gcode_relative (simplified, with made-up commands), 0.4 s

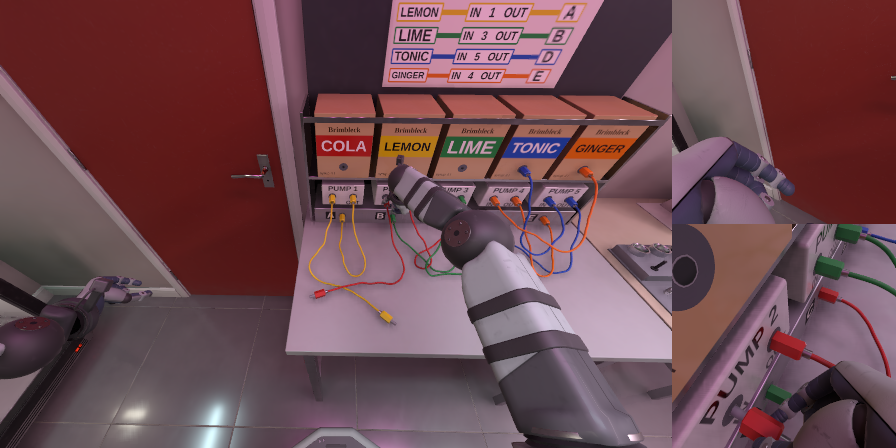R 747 -167 128, 58 49 -66, 2 -81 -59, 6, tips 14 27 104, 13 52 105, 6 39 52, -8 37 46. L 402 411 189, 53 -37 -77, -57 -82 0, 16, tips 13 -19 104, 13 -60 105, 6 -36 63, -8 -34 55. Base. Head 0 45. Camera 136 2 648, 71 0 -71, 0 -100 0

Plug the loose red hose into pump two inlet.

T1 G91 G1 X2.6 Y0.0 Z0.1 A0.0 B-3.9 C-2.7 S0.0
T1 M100 (thumb) 1.4 7.1 -3.1
T1 M100 (index) 1.9 -6.8 -4.0
T1 M100 (middle) 0.0 -1.0 1.1
T1 M100 (ring) 0.0 -1.1 0.0
